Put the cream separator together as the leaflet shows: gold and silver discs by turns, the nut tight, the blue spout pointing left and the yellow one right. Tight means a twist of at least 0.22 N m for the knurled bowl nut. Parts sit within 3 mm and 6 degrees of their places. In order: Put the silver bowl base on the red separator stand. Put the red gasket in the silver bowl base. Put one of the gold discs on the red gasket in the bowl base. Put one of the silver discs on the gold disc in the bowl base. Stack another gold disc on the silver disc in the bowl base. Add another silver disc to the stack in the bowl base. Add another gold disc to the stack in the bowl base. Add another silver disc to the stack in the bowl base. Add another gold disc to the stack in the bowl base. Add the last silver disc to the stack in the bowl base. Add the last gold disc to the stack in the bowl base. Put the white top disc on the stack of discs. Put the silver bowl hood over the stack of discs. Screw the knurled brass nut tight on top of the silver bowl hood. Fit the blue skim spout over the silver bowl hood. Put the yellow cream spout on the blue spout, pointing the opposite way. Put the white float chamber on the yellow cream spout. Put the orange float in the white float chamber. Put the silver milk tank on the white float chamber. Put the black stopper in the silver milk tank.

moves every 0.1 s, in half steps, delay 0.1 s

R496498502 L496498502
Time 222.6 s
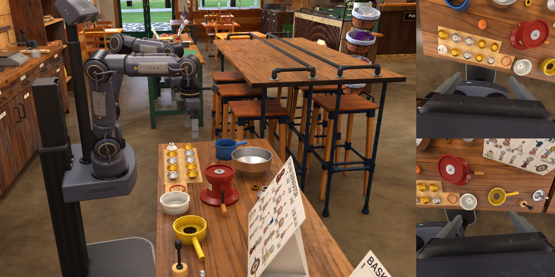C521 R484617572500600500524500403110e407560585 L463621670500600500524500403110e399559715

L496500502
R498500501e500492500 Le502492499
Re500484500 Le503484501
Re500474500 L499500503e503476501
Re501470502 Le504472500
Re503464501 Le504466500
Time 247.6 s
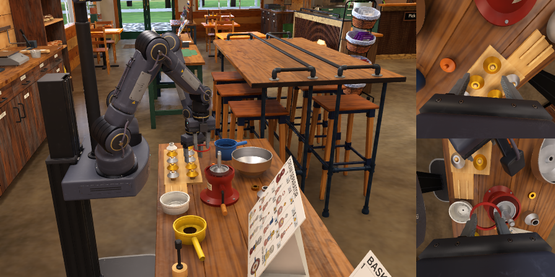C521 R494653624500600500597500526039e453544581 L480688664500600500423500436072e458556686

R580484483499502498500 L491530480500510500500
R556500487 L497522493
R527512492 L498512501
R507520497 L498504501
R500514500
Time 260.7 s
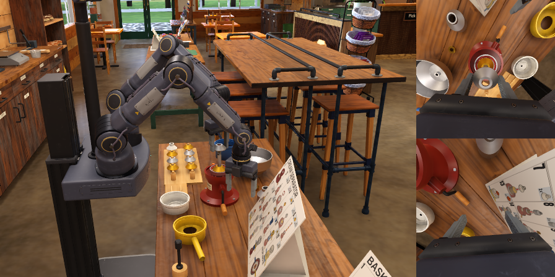C521 R529678571500600500586500449089e475562566 L510655621500600500415500448057e461558669

L496554502
L498566501
L498572501
L498564501
L496548502
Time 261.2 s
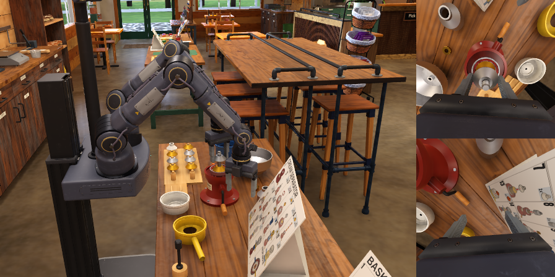C521 R529678571500600500586500449089e475562566 L510669621500600500415500448057e466563666

L496532502500500500515
L498516501
L498504501
hold
hold
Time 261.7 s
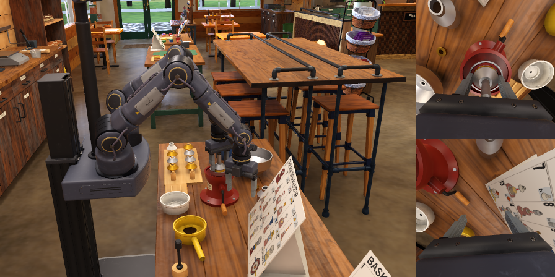C521 R529678571500600500586500449089e475562566 L510676621500600500415500448057e468567665

hold
L497498504
L492492512
L483484525
L473474546
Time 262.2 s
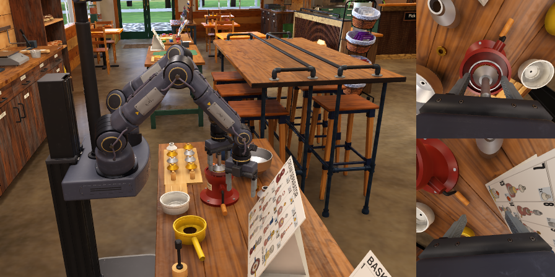C521 R529678571500600500586500449089e475562566 L509676622500600500415500448072e468566665

L462474564
L451488585
L443508599
L438526613
L436538618
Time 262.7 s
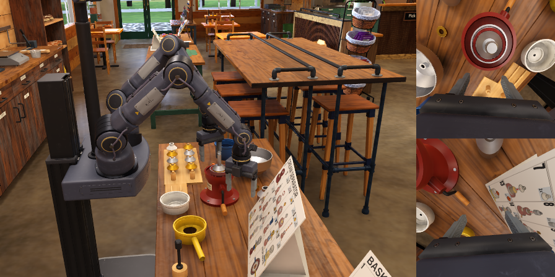C521 R528678571500600500586500449089e475562566 L499673639500600500415500448072e460557677

L435546621
L437548620
L441548609
L447544600
L457538578
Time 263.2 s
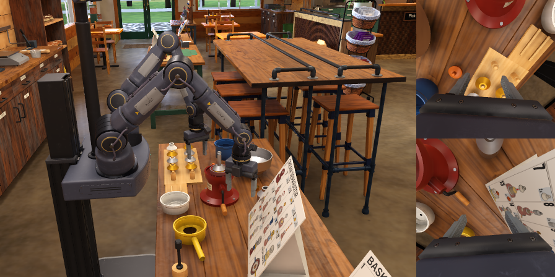C521 R529678571500600500586500449089e475562566 L483684669500600500415500448072e456556691

L469532556
L482530528
L493526510
L498516501
hold
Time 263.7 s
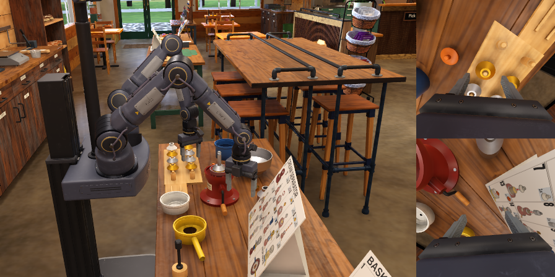C521 R529678571500600500586500449089e475562566 L477693681500600500415500448072e459559695

hold
hold
hold
L500508500
L500520500
L497538499
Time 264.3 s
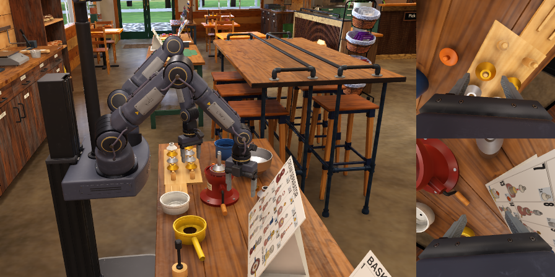C521 R528678571500600500586500449089e475562566 L477695681500600500415500448072e460560694

L497546499
L497538499
L500524500499500498481
L500512500
L498504501
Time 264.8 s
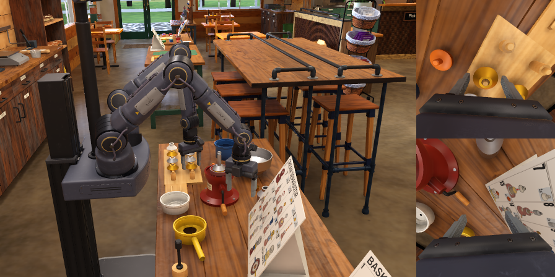C521 R529678571500600500586500449089e475562566 L477704681500600500415500448072e467567689

hold
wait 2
L497496499500500500493
L497486499500500500504
L497470499
L499450498
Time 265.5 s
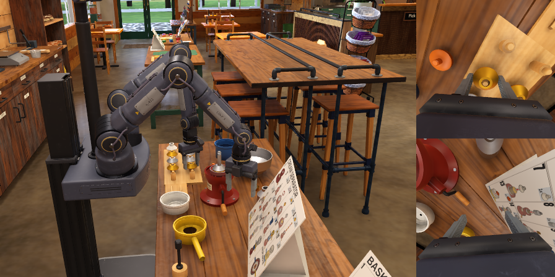C521 R529678571500600500586500449089e475562566 L477703681500600500415500448057e467567689

L504432494e446454545
L514418474e442452536
L527412448e448456516
L540412424
L546416410
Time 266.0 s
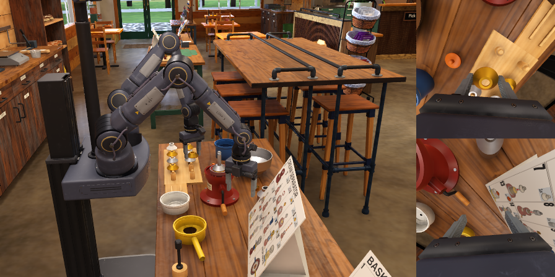C521 R528678571500600500586500449089e475562566 L480686675500600500415500448057e454556696

L551418401
L550424399
L552428399
L551434397
L554438393
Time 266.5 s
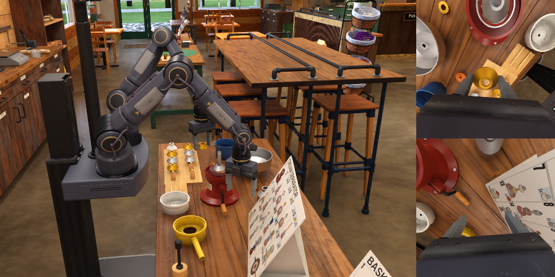C521 R529678571500600500586500449089e475562566 L493666651500600500415500448057e451551688

L557444394
L552454403
L543466418
L531482439
L519498460
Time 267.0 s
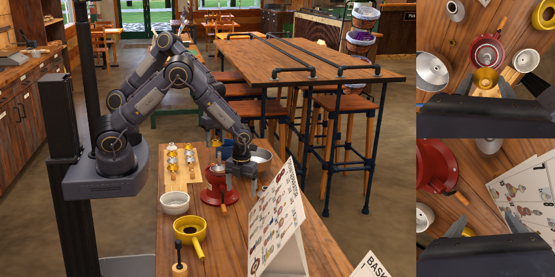C521 R529678571500600500586500449089e475562566 L507653626500600500415500448057e458555674

L509512481
L502518495
L499514503
hold
hold
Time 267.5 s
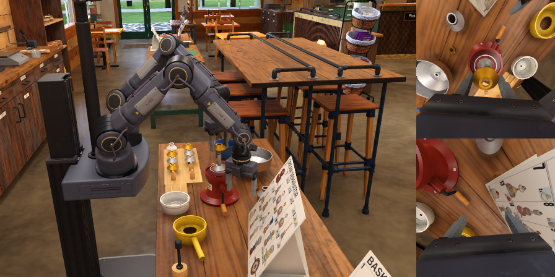C521 R529678571500600500586500449089e475562566 L510655621500600500415500448057e461558670

L498498501
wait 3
L496512502
L496530502
L497554504
L499568503
L498572501
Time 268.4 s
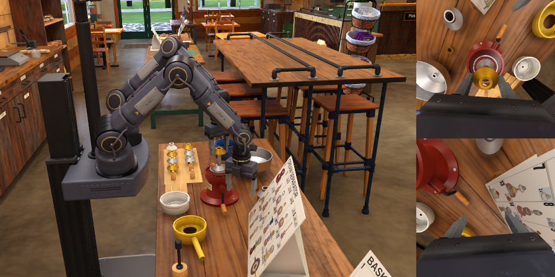C521 R529678571500600500586500449089e475562566 L510661621500600500415500448057e463560669

L498566501
L498548501
L498534501500500500515
L498516501
hold
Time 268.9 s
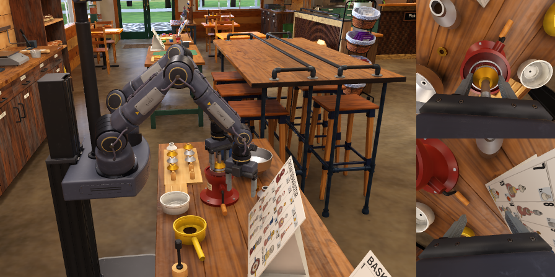C521 R529678571500600500586500449089e475562566 L510676621500600500415500448057e468567665

hold
hold
hold
L497498504
L491492513
L482484528
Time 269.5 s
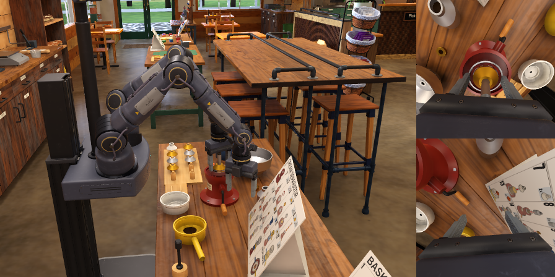C521 R529678571500600500586500449089e475562566 L510676621500600500415500448072e469567665

L470472549
L459468572
L449480599500498500500
L444502617500496500500
L445520627500496500500
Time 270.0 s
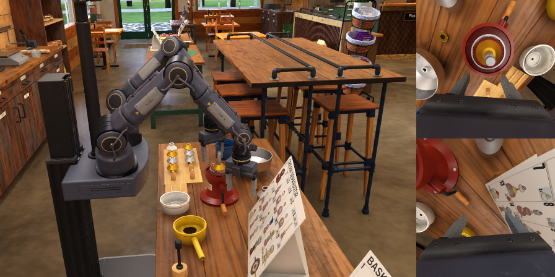C521 R528678571500600500586500449089e475562566 L502671636500600500415500447072e461558676

L445530634500496500500
L445538634501496502500
L446540631501494502500
L447540628
L449540627500496500500
